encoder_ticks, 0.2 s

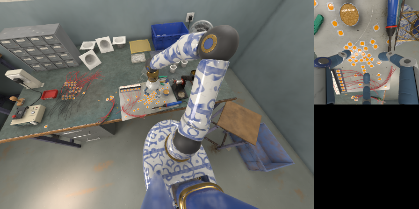R joints 34 32 52 119 -35 47 -107, 442 65 852, -2 0 -100, -84 54 1, 70, tips 0 -51 147, 34 20 142, -33 19 141. Torso joints 474. Base. Camera 4 137 1480, 48 -11 -87, -22 -98 0
2429,2415,2645,3402,1649,2579,830,70,0,-51,147,34,20,142,-33,19,141,474,0,0,2048

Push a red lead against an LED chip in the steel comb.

2381,2482,2674,3338,1587,2623,683,49,0,-40,142,24,14,133,-23,13,133,474,0,0,2048
